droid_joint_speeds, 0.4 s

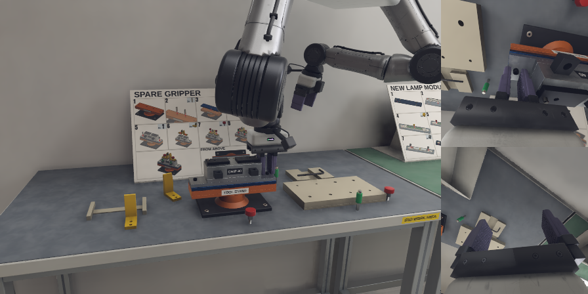R joints -40 0 0 140 -1 -87 0, 189 -233 209, 23 0 -97, 0 -100 0, 94. L joints -6 35 -65 117 9 -82 25, 136 133 89, -1 0 -100, 69 73 -1, 16. Torso joints 652. Base. Camera -242 880 392, 55 -78 -28, -82 -58 0

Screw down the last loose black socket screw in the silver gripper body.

[0.00, 0.00, 0.00, 0.00, 0.00, 0.00, 0.00, 0.00, 0.06, 0.02, -0.08, 0.00, 0.02, 0.00, -0.16, 1.00, 0.000, 0.000, 0.000, 0.000]
